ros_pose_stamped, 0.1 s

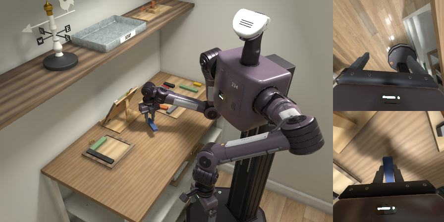R 326 -421 75, 0 0 -100, -100 0 0, 26. L 424 287 174, 0 0 -100, 0 -100 0, 110. Base. Camera 845 831 1152, -36 -72 -60, -89 45 0
right_pose: {position: {x: 0.3259, y: -0.4207, z: 0.0750}, orientation: {x: 0.707, y: -0.707, z: -0.001, w: 0.002}}
right_gripper: {position: 0.0262}
left_pose: {position: {x: 0.4240, y: 0.2866, z: 0.1743}, orientation: {x: 1.000, y: 0.000, z: -0.001, w: 0.001}}
left_gripper: {position: 0.1100}
base: {forward: 0.0000, left: 0.0000, turn_left: 0.000}

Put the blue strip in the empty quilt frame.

right_pose: {position: {x: 0.3851, y: -0.3890, z: 0.0744}, orientation: {x: 0.806, y: -0.591, z: -0.001, w: 0.003}}
right_gripper: {position: 0.0162}
left_pose: {position: {x: 0.4241, y: 0.2863, z: 0.1744}, orientation: {x: 1.000, y: 0.000, z: -0.001, w: 0.001}}
base: {forward: -0.0001, left: 0.0000, turn_left: 0.000}
